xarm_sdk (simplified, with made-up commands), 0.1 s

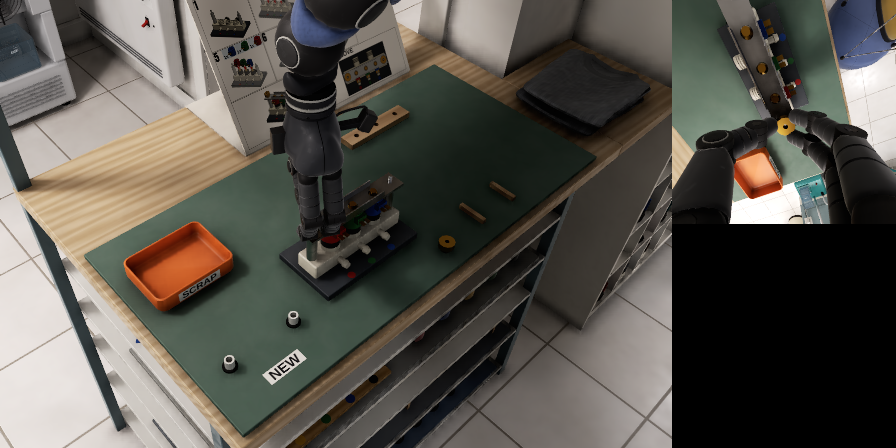R 733 59 128, -4 2 -100, -86 51 4, 12, tips 0 -19 176, 15 15 177, -15 15 177. Base. Camera 297 534 785, 44 -54 -72, -75 -66 4
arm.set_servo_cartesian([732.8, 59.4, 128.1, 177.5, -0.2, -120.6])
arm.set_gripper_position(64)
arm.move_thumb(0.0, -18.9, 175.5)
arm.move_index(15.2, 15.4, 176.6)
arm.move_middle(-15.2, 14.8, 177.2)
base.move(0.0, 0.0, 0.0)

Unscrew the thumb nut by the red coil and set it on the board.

arm.set_servo_cartesian([733.3, 61.1, 128.0, 177.4, -0.2, -95.1])
arm.set_gripper_position(0)
arm.move_thumb(0.0, -2.7, 168.6)
arm.move_index(15.2, 5.2, 172.6)
arm.move_middle(-15.2, 2.2, 172.3)
